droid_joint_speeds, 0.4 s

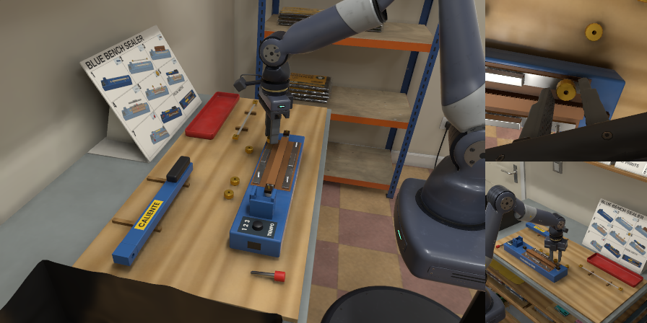R joints 9 33 86 0 61 143, 507 -74 951, 0 0 -100, 46 -89 0, 32. Torso joints 488. Base. Camera 381 759 1408, 20 -82 -54, -97 -25 2

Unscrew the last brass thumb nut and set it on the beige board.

[0.00, 0.01, 0.01, 0.01, -0.02, 0.88, 0.91, 0.000, 0.000, 0.000, 0.000]
